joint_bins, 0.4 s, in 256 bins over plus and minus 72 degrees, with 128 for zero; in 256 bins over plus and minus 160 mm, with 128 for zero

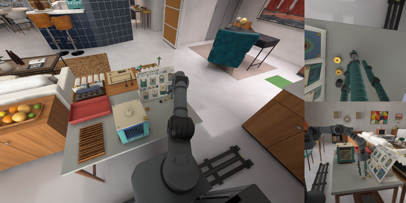R joints 28 3 77 48 -23 56 1, 646 -372 55, 6 -15 -99, -66 -75 8, 48. Torso joints 821. Base. Camera 13 139 874, 62 -25 -74, -37 -93 0

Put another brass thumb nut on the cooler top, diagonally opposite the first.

128 128 129 127 128 128 128 96 128 128 128 128
